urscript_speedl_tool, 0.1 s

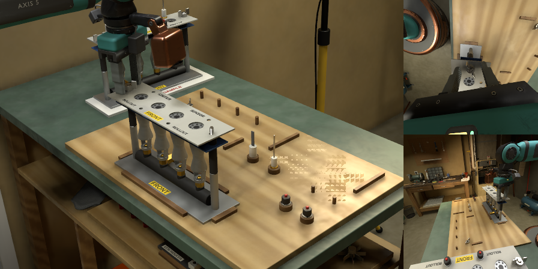R -182 553 1238, 0 100 0, 52 0 86, 46. Camera 1608, -2 48 87, 100 5 0

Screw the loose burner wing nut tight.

speedl(in_tool([0.003, 0.002, 0.001, 0.01, 0.00, -1.89]), a=5)
rq_move(148)
